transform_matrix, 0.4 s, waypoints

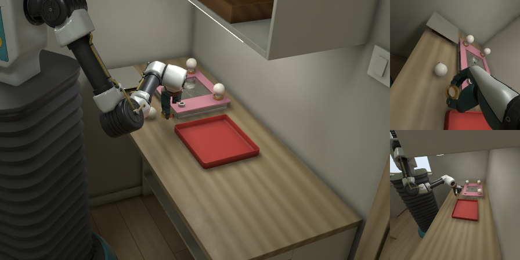R 376 -323 63, 0 -1 -100, 86 52 0, 34, tips 16 21 124, 24 70 125, 6 71 125, -10 43 56, -22 42 50. Base. Camera -1044 -1008 1033, 77 31 -55, 41 -91 6
matrix: -0.518 0.855 0.001 0.376 0.855 0.518 -0.009 -0.323 -0.008 -0.003 -1.000 0.063; gripper: 0.034; thumb: 0.016 0.021 0.124; index: 0.024 0.070 0.125; middle: 0.006 0.071 0.125; ring: -0.010 0.043 0.056; little: -0.022 0.042 0.050
base: 0.000 0.000 0.000

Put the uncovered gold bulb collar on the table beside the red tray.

matrix: -0.502 0.865 -0.001 0.319 0.865 0.502 0.000 -0.312 0.001 -0.001 -1.000 0.026; gripper: 0.019; thumb: 0.017 0.039 0.120; index: 0.022 0.060 0.123; middle: 0.006 0.062 0.122; ring: -0.010 0.044 0.056
